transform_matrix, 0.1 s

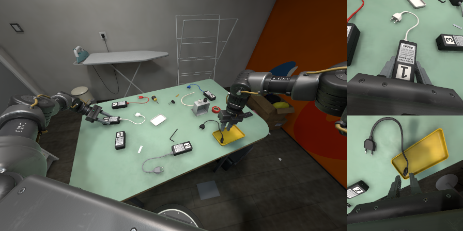R 583 -165 97, -7 -2 -100, 31 -95 0, 23. L 535 572 24, 21 -70 -68, -96 -29 0, 50. Base. Head 14 46. Camera 128 20 612, 68 17 -72, 24 -97 0
right matrix: 0.948 0.310 -0.072 0.583 0.309 -0.951 -0.024 -0.165 -0.076 0.000 -0.997 0.097; gripper: 0.023
left matrix: 0.196 -0.957 0.213 0.535 -0.654 -0.290 -0.699 0.572 0.731 -0.003 -0.682 0.024; gripper: 0.050
base: 0.000 0.000 0.000
head: 0.244 0.801

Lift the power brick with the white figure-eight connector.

right matrix: 0.940 0.339 -0.035 0.583 0.339 -0.941 0.006 -0.158 -0.031 -0.017 -0.999 0.106
left matrix: 0.197 -0.957 0.213 0.535 -0.654 -0.289 -0.699 0.572 0.731 -0.002 -0.683 0.035; gripper: 0.040
head: 0.242 0.802
